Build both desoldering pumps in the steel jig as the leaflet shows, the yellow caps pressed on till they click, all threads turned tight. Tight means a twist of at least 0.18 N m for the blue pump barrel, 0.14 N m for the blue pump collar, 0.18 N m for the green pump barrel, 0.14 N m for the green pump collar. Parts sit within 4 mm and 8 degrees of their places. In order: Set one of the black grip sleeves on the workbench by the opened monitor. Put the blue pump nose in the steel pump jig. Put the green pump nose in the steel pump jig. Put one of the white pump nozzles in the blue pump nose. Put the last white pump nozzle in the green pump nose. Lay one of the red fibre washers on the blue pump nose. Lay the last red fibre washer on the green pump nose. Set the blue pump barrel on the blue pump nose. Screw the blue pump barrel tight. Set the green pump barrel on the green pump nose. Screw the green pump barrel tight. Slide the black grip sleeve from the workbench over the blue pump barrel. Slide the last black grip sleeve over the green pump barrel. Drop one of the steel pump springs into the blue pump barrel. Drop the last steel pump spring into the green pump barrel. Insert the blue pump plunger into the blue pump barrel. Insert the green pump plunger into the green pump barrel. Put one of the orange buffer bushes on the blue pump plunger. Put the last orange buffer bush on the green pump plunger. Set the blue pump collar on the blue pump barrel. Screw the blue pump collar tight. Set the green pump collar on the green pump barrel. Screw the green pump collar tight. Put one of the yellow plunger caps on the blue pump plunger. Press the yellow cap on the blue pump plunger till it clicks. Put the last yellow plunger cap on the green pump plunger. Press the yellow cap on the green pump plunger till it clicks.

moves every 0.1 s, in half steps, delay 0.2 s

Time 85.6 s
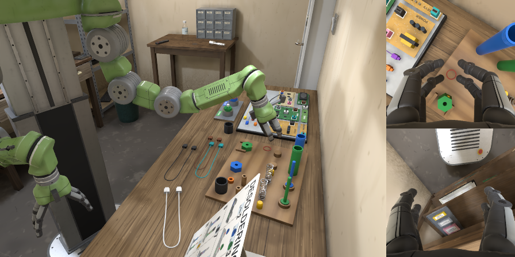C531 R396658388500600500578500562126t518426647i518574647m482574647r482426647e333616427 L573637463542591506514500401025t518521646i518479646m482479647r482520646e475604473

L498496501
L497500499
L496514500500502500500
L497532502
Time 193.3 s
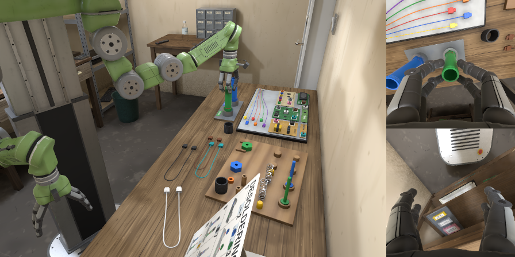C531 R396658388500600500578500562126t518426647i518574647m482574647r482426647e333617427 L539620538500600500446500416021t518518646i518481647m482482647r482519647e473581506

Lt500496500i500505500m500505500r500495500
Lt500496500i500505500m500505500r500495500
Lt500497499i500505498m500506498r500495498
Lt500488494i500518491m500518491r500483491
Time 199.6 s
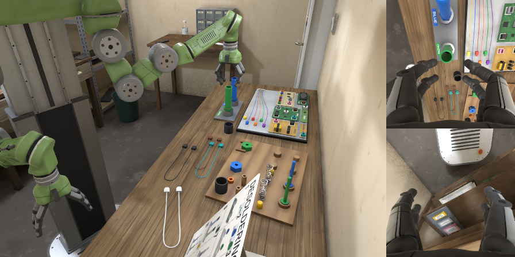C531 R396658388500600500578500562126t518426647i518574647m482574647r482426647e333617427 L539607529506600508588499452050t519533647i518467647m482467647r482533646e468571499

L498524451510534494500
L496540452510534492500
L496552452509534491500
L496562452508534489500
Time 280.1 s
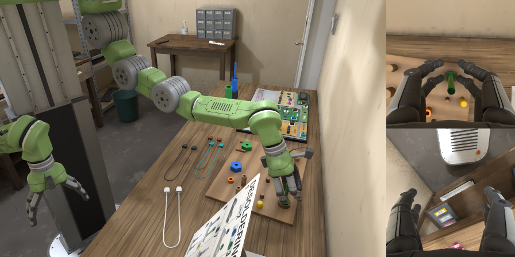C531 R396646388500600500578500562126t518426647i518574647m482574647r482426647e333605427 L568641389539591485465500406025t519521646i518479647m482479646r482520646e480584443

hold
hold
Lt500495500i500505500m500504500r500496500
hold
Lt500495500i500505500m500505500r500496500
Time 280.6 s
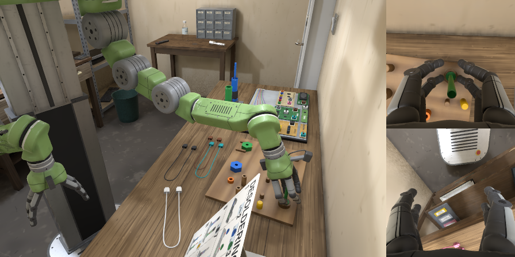C531 R396646388500600500578500562126t518426647i518574647m482574647r482426647e333605427 L568643389539591485465500406024t519520646i518480647m482480646r482520646e480584444

Lt500495500i500505500m500505500r500496500
Lt500495500i500505500m500504500r500496500
Lt500495500i500505500m500505500r500496500
Lt500495500i500505500m500505500r500496500
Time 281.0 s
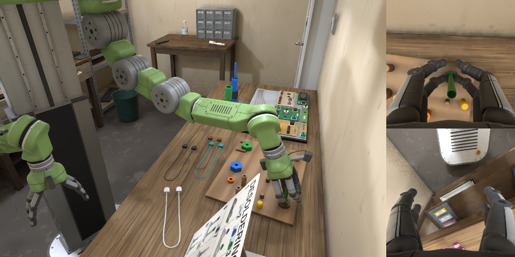C531 R396646388500600500578500562126t518426647i518574647m482574647r482426647e333605427 L568643389539591485465500406009t519512646i518487647m482486646r482514646e480584444

Lt500495500i500505500m500505500r500496500
Lt500495500i500505500m500505500r500496500
Lt500498500m500501500r500499500
L498494501t500497498i500506497m500507497r500494497
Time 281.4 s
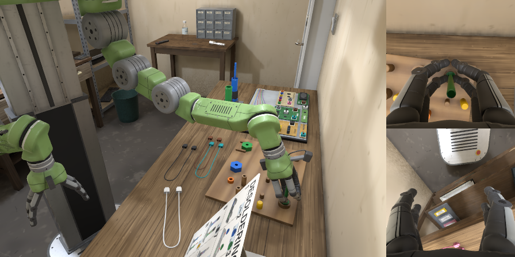C531 R396646388500600500578500562126t518426647i518574647m482574647r482426647e333605427 L568642389539591485465500406000t519507647i518492647m482489647r482512647e480584444

L498484501t500492496i500513493m500514493r500486494
L498470501t500487492i500520488m500522488r500478489
L498460501t500493496i500511494m500513494r500487494
L497444511499498498500t500500499i500502499m500504498r500496498
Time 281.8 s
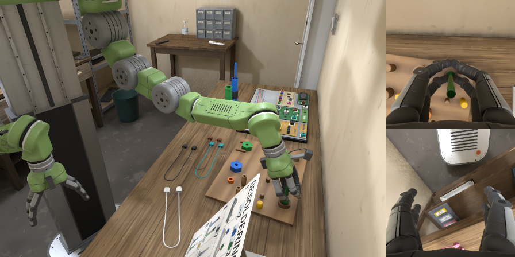C531 R396646388500600500578500562126t518426647i518574647m482574647r482426647e333605427 L568638390540591485465500406000t519505645i518495645m482491646r482511646e480583444

L492430527500496500500i500501500
L487428551500490500500i500501499
L482440574500484500500
L478456592501480502500
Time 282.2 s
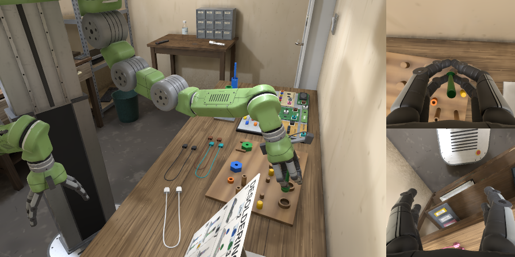C531 R396646388500600500578500562126t518426647i518574647m482574647r482426647e333605427 L567626395541590486468500405000t519507645i518494646m482490646r482512646e478583447

L478466599501478502500
L478472604501478502500t500499500r500495499
L476474605501478502500
L476474605503478501500t500498499i500503499
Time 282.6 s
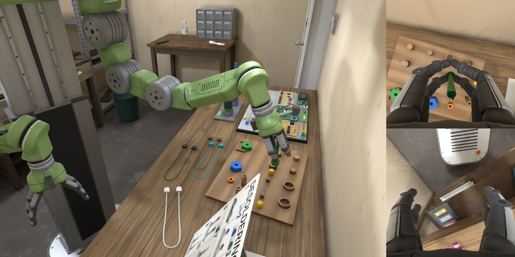C531 R396646388500600500578500562126t518426647i518574647m482574647r482426647e333605427 L562618416542590492483499402000t519507645i518493645m482490646r482512646e472587456

L475474603503476501500t500498499r500495498
L477474602501476502500
L478474604501478502500t500498500
L477474607503478501500
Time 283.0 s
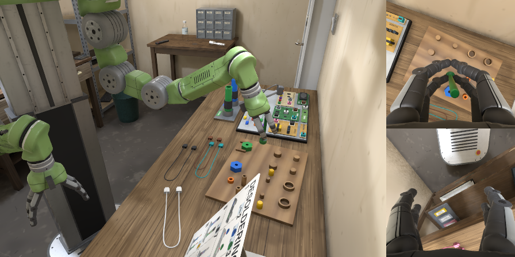C531 R396646388500600500578500562126t518426647i518574647m482574647r482426647e333605427 L557613438543590499499499400000t519507645i518493645m482490646r482511646e467590465

L476474605503476501500
L475474603501476502500
L478474604501478502500
L478472604503478501500
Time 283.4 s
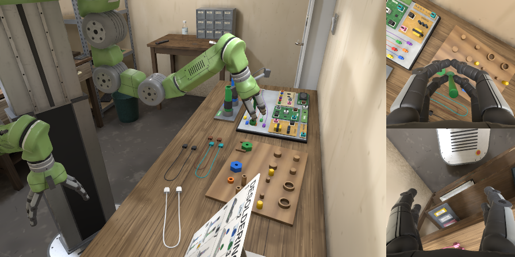C531 R396646388500600500578500562126t518426647i518574647m482574647r482426647e333605427 L552606463542590507517499402000t519507646i518493646m482490646r482511646e462590473

L476474605503476501500
L476474605501476502500
L476472605500478500500
L475472603500478500500
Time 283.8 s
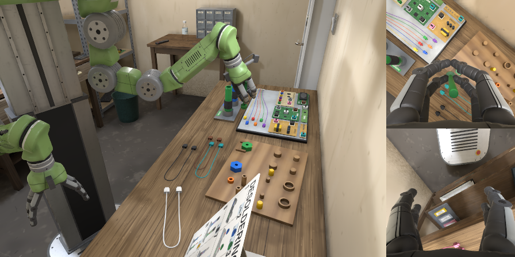C531 R396646388500600500578500562126t518426647i518574647m482574647r482426647e333605427 L548602482540591513531500405000t519507646i518493646m482490646r482511646e459588479

L475474603501478502500
L477474602503478501500
L477472602503476501500e508490527
L478478599501478502500
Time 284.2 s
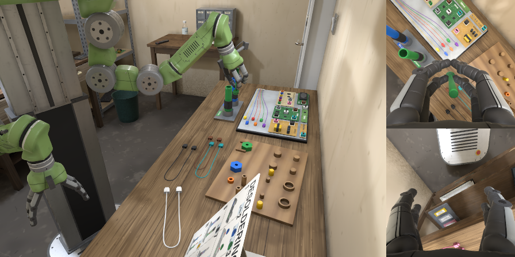C531 R396646388500600500578500562126t518426647i518574647m482574647r482426647e333605427 L543596505538591519546499411000t519507646i518493646m482490646r482511646e458585486

L479484594500480500500
L480504580502482499500
L485530559502486499500
L490546535
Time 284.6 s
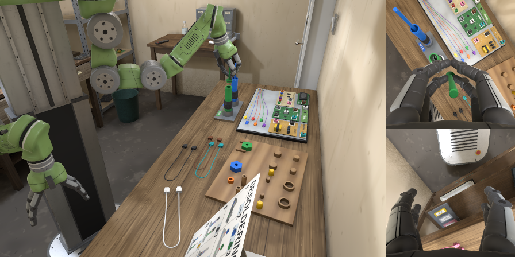C531 R396646388500600500578500562126t518426647i518574647m482574647r482426647e333606427 L539594525534591525559499419000t519507646i518493646m482490646r482511646e459584492

L494548515501496502500
L497534504
L497514499
hold
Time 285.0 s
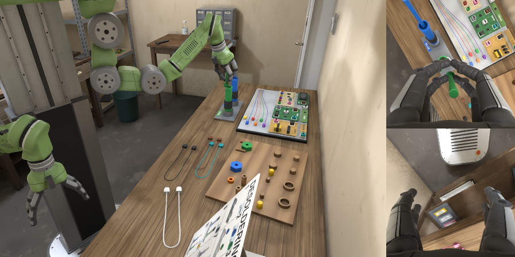C531 R396646388500600500578500562126t518426647i518574647m482574647r482426647e333606427 L538603530533591526562500422000t519507646i518493646m482490646r482511646e457590493

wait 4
L499498498
hold
hold
hold
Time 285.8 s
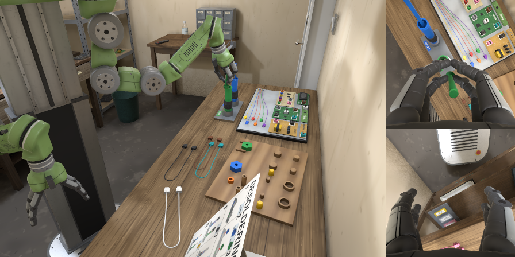C531 R396646388500600500578500562126t518426647i518574647m482574647r482426647e333606427 L538603530533591526562500422000t519507646i518493646m482490646r482511646e457590493

L504498516499500498500
L511498535498500497500
L514500545497500495500
L515502544
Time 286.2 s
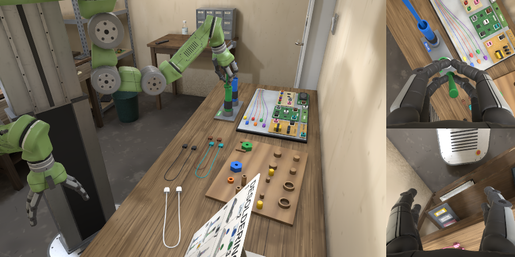C531 R396646388500600500578500562126t518426647i518574647m482574647r482426647e333606427 L539603533534591526562499422000t519507646i518493646m482490646r482511646e458590495

L510504531498500497500
L504508516
L498506505
hold
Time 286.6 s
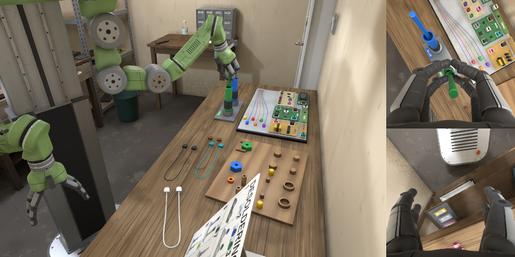C531 R396646389500600500578500562126t518426647i518574647m482574647r482426647e333606427 L542605540535590524562496422000t519507646i518493646m482490646r482511646e461590498

L497498499
hold
hold
L497502499
L497504499
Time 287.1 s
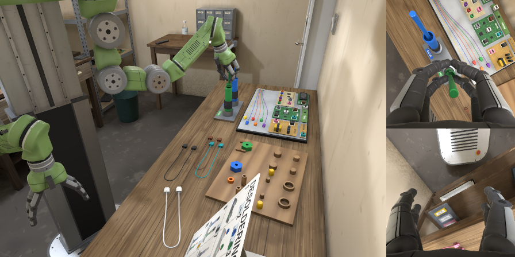C531 R396646388500600500578500562126t518426647i518574647m482574647r482426647e333606427 L542605540536590524562496422000t519507646i518493646m482490646r482511646e461590498

L497504499
L497504499
hold
hold
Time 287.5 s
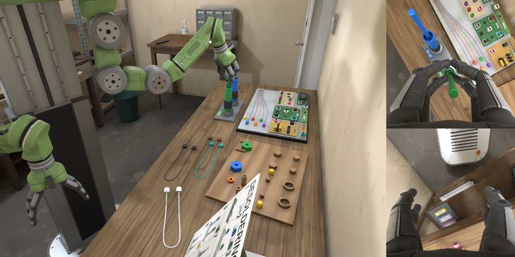C531 R396646388500600500578500562126t518426647i518574647m482574647r482426647e333606427 L542606541536590524562496422000t519507646i518493646m482490646r482511646e460591498

hold
Lt500500499i500501500m500503499r500497499
Lt500507501i500494501m500496500r500503500
Lt500514501i500486501m500489500r500510500
Lt500515501i500484501m500487501r500512501
Lr500509500
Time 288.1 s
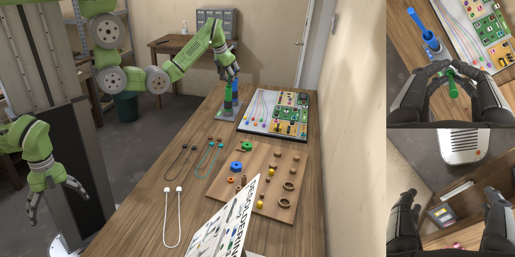C531 R396646388500600500578500562126t518426647i518574647m482574647r482426647e333606427 L542607540536590524562496422015t519516647i518485646m482484646r482517646e460591498

Lt500505500m500495500r500505500
hold
hold
hold
hold
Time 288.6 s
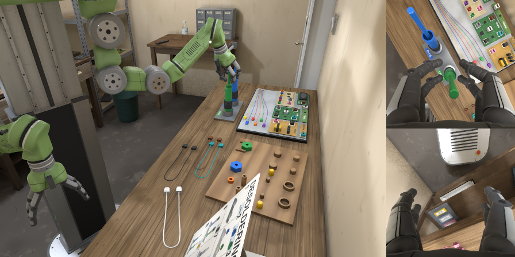C531 R396646388500600500578500562126t518426647i518574647m482574647r482426647e333606427 L542607540536590524562496422031t519524647i518476647m482477646r482524647e460591498

L496502497495500507500
L495506496488500516500
L495508496484500525500
L495512496479500532500
L494512494477500533500
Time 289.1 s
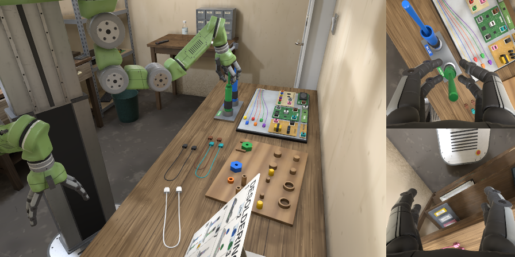C531 R396646388500600500578500562126t518426647i518574647m482574647r482426647e333606427 L541608540525595517562498422031t519524647i518476647m482477646r482524647e464586500

L493512495480500530500
L494508497485502522500
L494504497488500516500
L496500497493500508500
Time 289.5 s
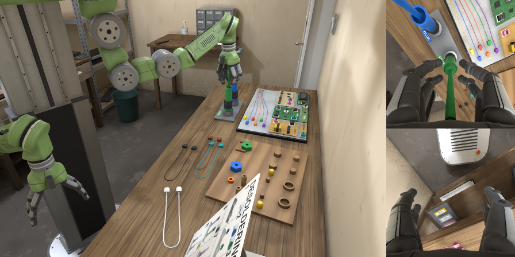C531 R396646388500600500578500562126t518426647i518574647m482574647r482426647e333606427 L540611538504600503562500422031t519524647i518476647m482477646r482524647e472575505

hold
Le494486497
hold
L497498499
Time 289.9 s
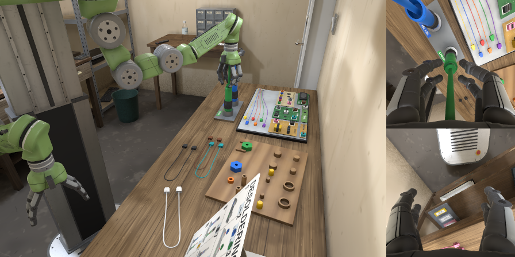C531 R396646388500600500578500562126t518426647i518574647m482574647r482426647e333606427 L539612538500600500562500422031t519524647i518476647m482477646r482524647e473572506

L497502499
Re500502500 L497510499e496498497
L497522499e494502497
L497526499e495510496
